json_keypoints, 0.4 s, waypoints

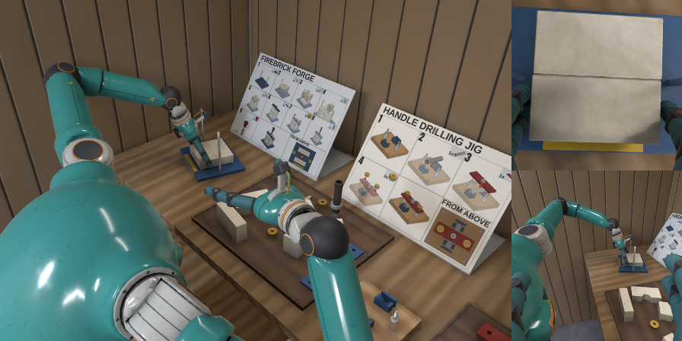R 301 -92 362, 1 99 -14, 100 -2 -1, 126, tips 0 -75 146, 12 74 147, -12 74 147. L 482 498 38, 37 -7 -93, -15 -99 1, 122, tips 0 70 146, 12 -69 147, -12 -69 147. Base. Camera -75 -728 895, 43 70 -57, 85 -53 0
{"right": {"points": [299.2, -210.8, 379.5, 227.9, -90.8, 363.3, 374.0, -93.2, 361.5], "thumb": [0.0, -74.9, 145.6], "index": [11.5, 73.6, 146.7], "middle": [-11.5, 73.6, 146.7]}, "left": {"points": [437.4, 506.3, 148.6, 471.6, 428.1, 38.5, 492.5, 568.1, 36.6], "thumb": [0.0, 69.8, 145.8], "index": [11.5, -68.8, 147.1], "middle": [-11.5, -69.1, 146.6]}, "base": [0.0, 0.0, 0.000]}

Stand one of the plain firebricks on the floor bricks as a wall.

{"right": {"points": [298.9, -210.6, 379.8, 227.6, -90.7, 363.6, 373.7, -93.1, 361.8]}, "left": {"points": [425.8, 503.8, 170.0, 460.1, 425.6, 59.9, 480.9, 565.8, 58.0], "thumb": [0.0, 69.2, 145.8], "index": [11.5, -69.0, 147.2], "middle": [-11.5, -68.9, 146.7]}}
